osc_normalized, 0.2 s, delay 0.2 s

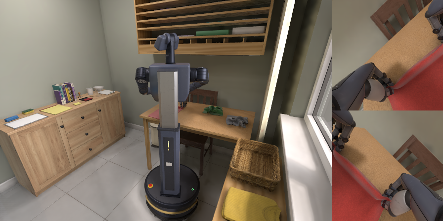R 618 -61 66, 2 -1 -100, 98 -21 2, 0, tips 16 31 124, 21 47 125, 3 45 125, -13 47 122, -28 49 109. L 697 130 67, 3 -2 -100, -87 49 -3, 0, tips 16 -35 125, 22 -51 126, 4 -50 126, -12 -47 122, -28 -49 109. Base. Camera -1218 -146 788, 91 14 -39, 13 -99 -3

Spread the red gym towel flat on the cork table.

[0.000, 0.000, 0.000, 0.000, 0.000, 0.000, 1.00, 0.000, 0.000, 0.000, 0.000, 0.000, 0.000, 0.000, 0.000, 0.000, 0.000, 0.000, 0.000, 0.000, 0.000, 0.000, 0.000, 0.000, 0.000, 0.000, 0.000, 0.000, 1.00, 0.000, 0.000, 0.000, 0.000, 0.000, 0.000, 0.000, 0.000, 0.000, 0.000, 0.000, 0.000, 0.000, 0.000, 0.000, 0.000, 0.000, 0.000]
